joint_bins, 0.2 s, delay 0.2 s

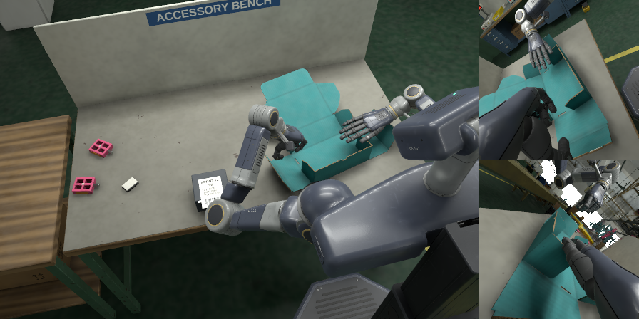R joints 38 54 -64 52 107 -86 -101, 525 -138 21, 3 40 -92, -19 90 38, 27, tips 48 106 74, 26 143 97, 4 153 102, -17 145 97, -40 123 85. L joints 51 61 -63 101 80 -94 -33, 443 176 142, -3 13 -99, -30 95 14, 29, tips 16 -16 108, 16 -77 108, 6 -43 75, -9 -40 66, -21 -39 59. Torso joints 544. Base. Camera -312 444 1172, 60 -8 -79, -22 -97 -6

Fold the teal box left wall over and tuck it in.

128 128 128 128 128 128 127 80 127 128 128 128 128 128 128 128 128 128 128 128 128 128 128 105 141 121 100 116 137 123 36 128 129 129 128 128 128 128 128 128 128 128 128 128 128 128 129 128 128 128
